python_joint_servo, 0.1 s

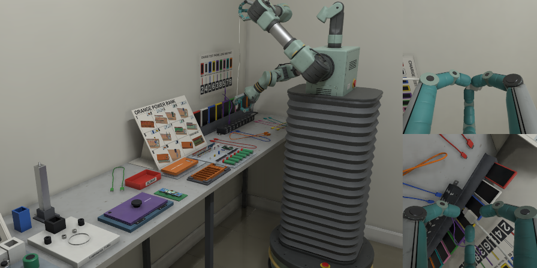R joints 73 18 -91 120 65 -116 131, 526 1 189, 72 11 -69, 69 6 72, 36, tips 0 -26 133, 23 13 133, -23 13 133. L joints 132 4 -90 101 88 -134 -7, 548 -27 705, 98 17 6, -14 48 87, 9, tips 0 11 133, 10 -1 132, -13 -9 133. Torso joints 387. Base. Camera -462 1926 679, 52 -81 -29, -84 -54 0
right.servo_j([1.279, 0.318, -1.582, 2.101, 1.139, -2.023, 2.290])
right.gripper.move(0.036)
right.move_thumb(0.000, -0.026, 0.133)
right.move_index(0.023, 0.013, 0.133)
right.move_middle(-0.023, 0.013, 0.133)
left.servo_j([2.302, 0.072, -1.574, 1.770, 1.542, -2.332, -0.119])
left.gripper.move(0.009)
left.move_thumb(0.000, 0.011, 0.133)
left.move_index(0.010, -0.001, 0.132)
left.move_middle(-0.013, -0.009, 0.133)
torso.move(0.387)
base.move(0.000, 0.000, 0.000)

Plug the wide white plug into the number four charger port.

right.servo_j([1.278, 0.292, -1.594, 2.083, 1.157, -2.096, 2.356])
right.gripper.move(0.034)
right.move_thumb(0.000, -0.024, 0.132)
right.move_index(0.021, 0.012, 0.132)
right.move_middle(-0.021, 0.012, 0.132)
left.gripper.move(0.000)
left.move_thumb(0.000, 0.004, 0.128)
left.move_index(-0.001, 0.000, 0.125)
left.move_middle(0.000, 0.000, 0.125)
